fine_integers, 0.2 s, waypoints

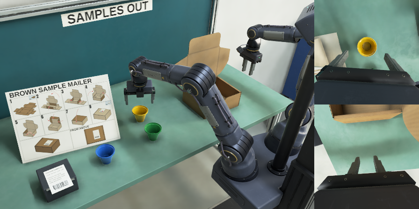R 441 -253 142, 0 0 -100, 100 -1 0, 40. L 507 384 130, 23 -11 -97, -43 -90 0, 108. Base. Camera -478 917 923, 68 -44 -59, -53 -85 2
44064,-25290,14206,-22325,-22103,25,4014,50682,38351,13021,29805,-6729,3869,10811,0,0,0

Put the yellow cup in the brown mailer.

44070,-25270,14210,-22321,-22099,21,4014,50993,38099,11945,29803,-6726,3867,10811,4,3,-2
